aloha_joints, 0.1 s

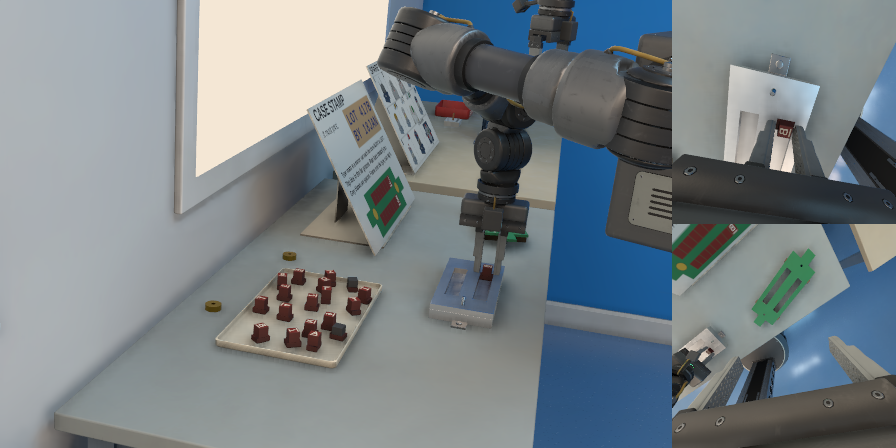R joints -35 140 50 110 -76 37 150, 466 -342 332, 0 0 -100, 0 -100 0, 110. L joints 96 -7 -112 107 -67 0 -46, 385 -21 42, -1 0 -100, -93 -37 1, 23. Torso joints 767. Camera -222 1287 561, 55 -77 -31, -80 -60 7
[1.673, -0.118, -1.947, 1.868, -1.170, -0.006, -0.795, 0.21, -0.615, 2.446, 0.864, 1.924, -1.325, 0.639, 2.622, 1.00, 0.767]

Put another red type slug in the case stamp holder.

[1.708, -0.100, -1.915, 1.889, -1.188, 0.027, -0.754, 0.21, -0.615, 2.446, 0.865, 1.925, -1.325, 0.639, 2.622, 1.00, 0.767]
